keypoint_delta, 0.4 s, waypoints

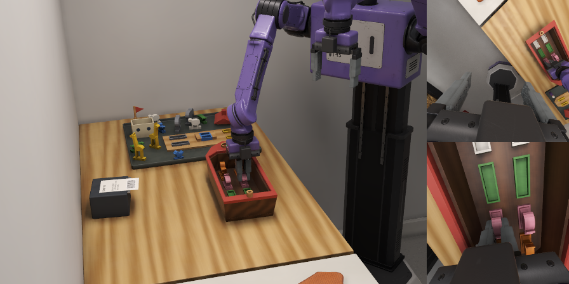R 55 876 1702, 0 100 0, -98 0 -19, 15. L 285 493 1474, 0 100 0, -78 0 63, 94. Base. Camera 1739, -2 41 91, 100 4 0

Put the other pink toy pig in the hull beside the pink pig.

R500499500512501502488501499 L500500501 B500500500
